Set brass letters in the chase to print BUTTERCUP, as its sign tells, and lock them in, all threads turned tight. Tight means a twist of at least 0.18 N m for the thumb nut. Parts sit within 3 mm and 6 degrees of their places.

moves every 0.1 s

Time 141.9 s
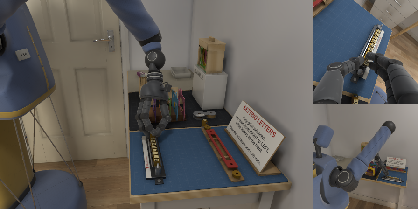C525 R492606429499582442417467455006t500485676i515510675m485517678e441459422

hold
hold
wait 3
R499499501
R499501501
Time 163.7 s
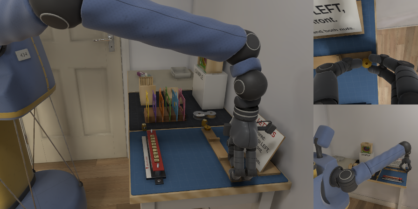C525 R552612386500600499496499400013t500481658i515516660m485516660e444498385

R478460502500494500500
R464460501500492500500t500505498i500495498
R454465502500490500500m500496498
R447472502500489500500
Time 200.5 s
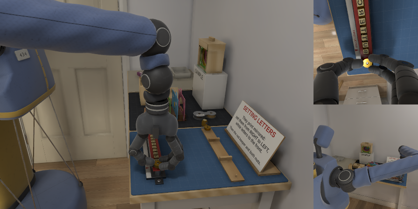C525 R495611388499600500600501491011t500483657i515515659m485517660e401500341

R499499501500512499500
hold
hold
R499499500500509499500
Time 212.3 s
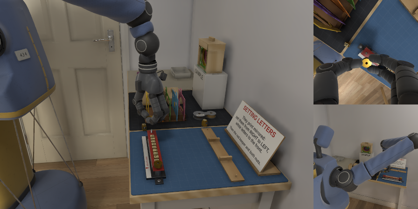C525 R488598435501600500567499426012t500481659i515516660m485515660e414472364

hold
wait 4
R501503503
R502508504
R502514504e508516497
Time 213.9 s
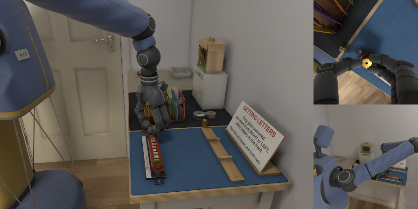C525 R489608436502600501568500427012t500481659i515516660m485515660e418481362

hold
hold
R500500501
R500501501
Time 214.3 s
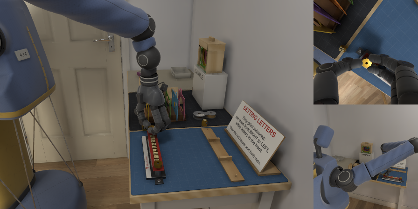C525 R490609436502600501568500427012t500481659i515516660m485515660e418481362

R499502501
R499501501499502500500t500504498i500496498m500498499
R500500501500512500500t500501500i500499500m500499500
R500499502500525500500
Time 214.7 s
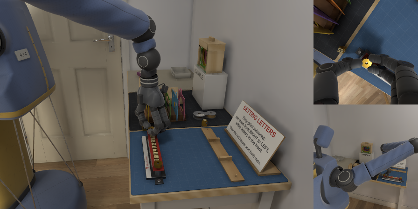C525 R490610436502600501563499422013t500481659i515516660m485515660e419482362

R500499502500537500500t500501500m500499500
R500500502500545500500i500499500e504509499
R500500501500548500500
R500499501500549500500
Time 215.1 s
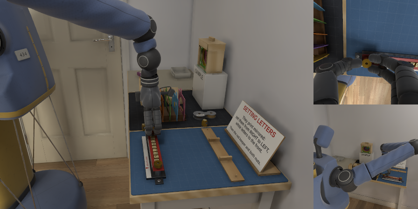C525 R490610436502600500506499400014t500480659i515516660m485516660e420485362

R500499501500549500500m500498499e503510498
R500499501500549500500m500497499
R500499501500549500500t500502499i500499499e503509499
R499500501500549500500
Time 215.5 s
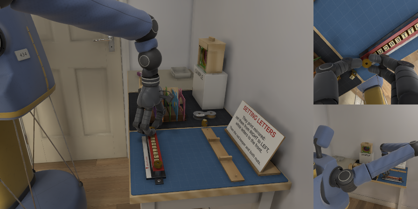C525 R490610436501600498445500416014t500480659i515516661m485516660e421489361

R499499501500548500500m500496498e503509498
R500499501500548500500
R499499501500549500500t500502499
R499499500500549500500t500503499e501508498
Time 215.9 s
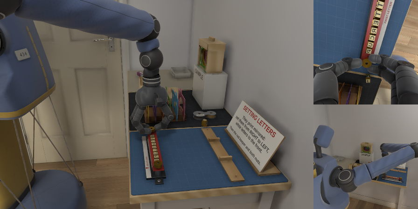C525 R490610436500600498402500482013t500480659i515516660m485516660e422493360

R499499500500549500500i500498500m500496499
R499499501500549500500i500498500m500496499
R499499501500548500500e501511496
R499499501500548500500m500496498
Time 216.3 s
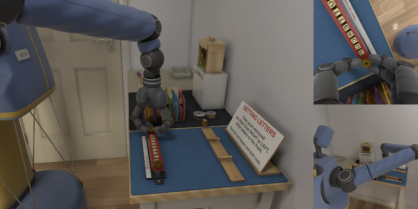C525 R490610436499600499414500551013t500480659i515516660m485515660e422496359

R499499501500548500500t500504498e500510496
R498499501500549500500i500498499m500496498
R498499501500549500500e499509496
R498499501500548500500m500496498
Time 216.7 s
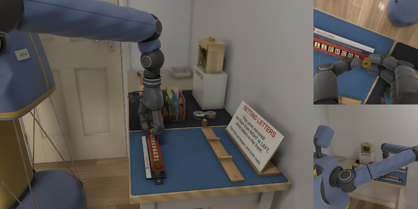C525 R490610436498600500470500595013t500480659i515516660m485515660e422499358

R498499501500549500500t500505498
R498499501500548500500e499509496
R498499501500547500500e498504497
R498499502500545500500t500505498e497494499
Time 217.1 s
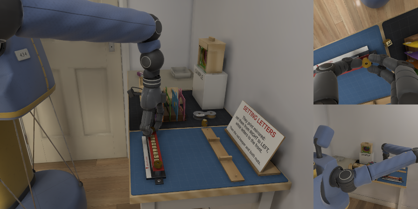C525 R490610436498600501539500592013t500480659i515516660m485515660e421502356

R498499502500546500500m500495498e497494499
R499499502500548500500
R499499502500549500500m500495497e498508495
R499499502500549500500t500506497
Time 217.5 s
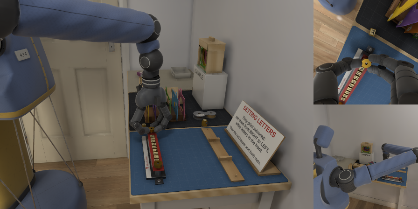C525 R489610436499600502585500553013t500480659i515516660m485515660e421501356

R499499502500547500500e499505497
R499499502500541499500e498490502
R499498502500532499500t500506498e497476506
R499498502500518500500e498482505
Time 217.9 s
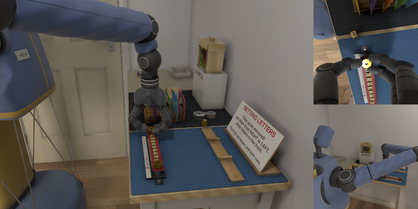C525 R489610436501600502599499487012t500481658i515516660m485515660e420497357

hold
hold
hold
Rt500498498i500505499m500503498
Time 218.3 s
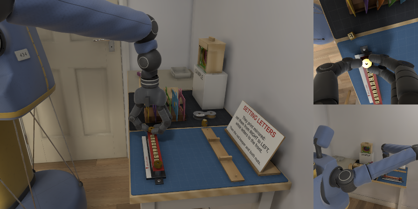C525 R489610436501600502598500481012t500481659i515516660m485515660e420495357

Rt500497498i500507499m500504498
Rt500496499i500507499m500505498
Ri500504500m500505499
Rt500497501i500501501m500504501
